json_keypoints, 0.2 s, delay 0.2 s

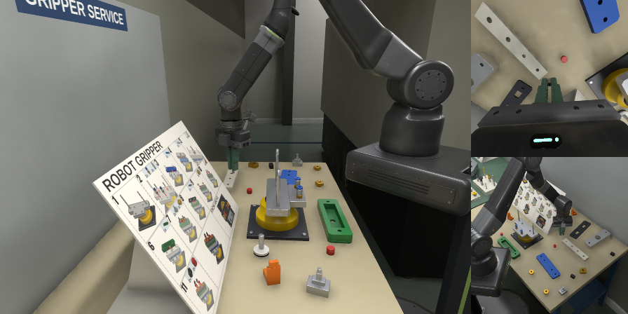R 430 340 873, 0 0 -100, -98 -21 0, 7. Base. Camera -294 848 1201, 77 -55 -32, -59 -81 -3
{"arm": {"points": [429.4, 339.8, 993.5, 442.8, 342.3, 873.5, 416.8, 336.9, 873.4]}, "base": [0.0, 0.0, 0.000]}

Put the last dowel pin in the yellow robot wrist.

{"arm": {"points": [359.9, 338.2, 1064.6, 369.5, 340.8, 944.6, 350.1, 334.9, 944.6]}}
